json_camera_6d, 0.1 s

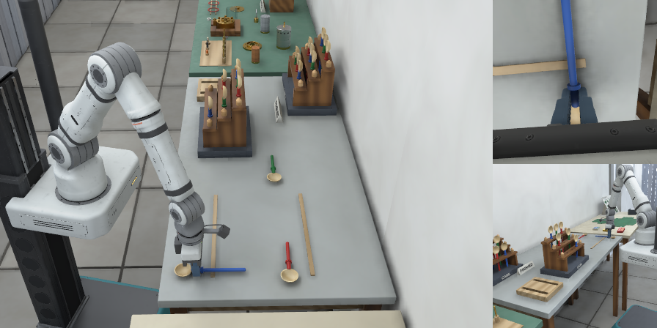R -135 285 1455, 5 80 60, 2 60 -80, 11. Base. Camera 1969, 0 -80 -60
{"arm": {"position": [-0.135, 0.285, 1.455], "rotation": [0.999, -0.049, -0.016, 0.017, 0.604, -0.797], "gripper": 0.011}, "base": [0.000, 0.000, 0.000]}

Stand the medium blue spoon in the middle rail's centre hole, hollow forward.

{"arm": {"position": [-0.135, 0.276, 1.449], "rotation": [0.998, -0.054, -0.009, 0.026, 0.604, -0.797], "gripper": 0.000}, "base": [0.000, 0.000, 0.000]}
